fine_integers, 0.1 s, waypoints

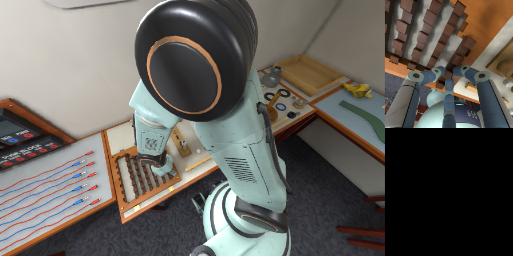R 245 198 53, -1 -6 -100, -1 -100 6, 17, tips 0 -16 147, 14 9 146, -14 9 147. Base. Camera 34 176 693, 48 -27 -83, -48 -88 0
24480,19808,5318,30839,-159,-123,1671,0,-1568,14708,1409,930,14621,-1371,918,14679,0,0,0

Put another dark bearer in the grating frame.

24259,19820,4718,30794,-238,-173,274,0,-898,14443,1031,514,14341,-958,353,14390,3,25,0
